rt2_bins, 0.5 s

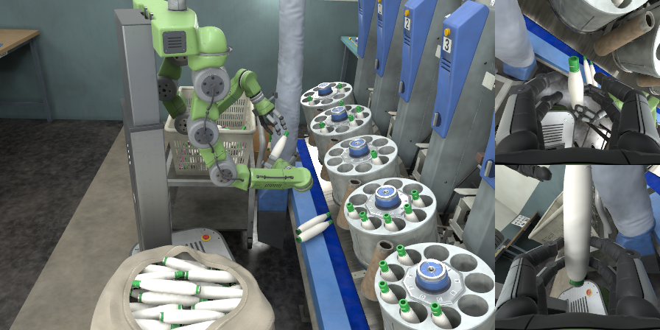R 401 -12 708, -5 97 -23, 78 -11 -62, 33, tips 19 -24 146, 18 25 146, -18 22 145, -18 -24 146. L 448 49 833, 49 -30 -82, 8 -92 39, 48, tips 18 32 147, 18 -32 146, -18 -32 147, -18 32 147. Base. Camera -262 -1367 1566, 33 80 -50, 93 -36 3

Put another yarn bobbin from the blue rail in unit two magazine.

0 127 128 128 128 128 128 219 128 128 128 128 128 128 128 128 128 128 128 128 149 122 99 121 136 134 219 128 118 126 128 138 127 128 139 126 128 118 126 128 128 128
